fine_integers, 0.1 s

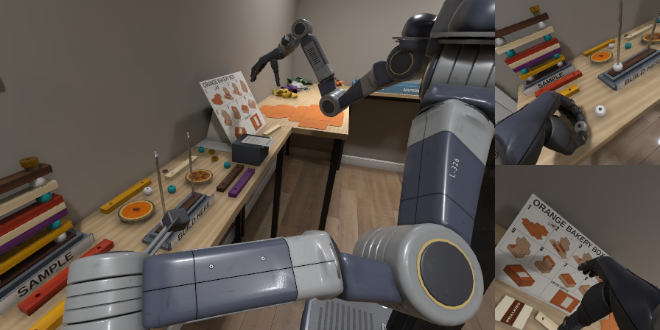R 569 -386 254, 9 -4 -99, 99 -7 10, 96, tips 15 -12 123, 21 106 124, 4 106 125, -13 107 122, -28 104 102. L 512 494 21, -6 -34 -94, -98 17 0, 16, tips 15 -31 124, 24 -62 124, 6 -62 125, -10 -40 62, -21 -39 56. Base. Camera 258 695 412, 30 -84 -44, -94 -34 2
56871,-38558,25391,22326,20754,646,9600,1497,-1208,12305,2111,10570,12422,396,10636,12531,-1254,10673,12161,-2815,10438,10221,51182,49437,2124,18343,-21857,3256,1591,1510,-3115,12403,2405,-6201,12448,625,-6210,12465,-983,-4005,6218,-2106,-3920,5617,0,0,0

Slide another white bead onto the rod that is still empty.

56873,-38548,25393,22333,20761,647,9600,1492,-1200,12307,2112,10562,12425,393,10631,12533,-1256,10666,12164,-2815,10434,10224,51092,48033,4226,18340,-21863,3251,79,1688,-4405,12068,2281,-5514,12218,617,-5588,12244,-983,-4005,5919,-2015,-3995,5467,-5,5,-2
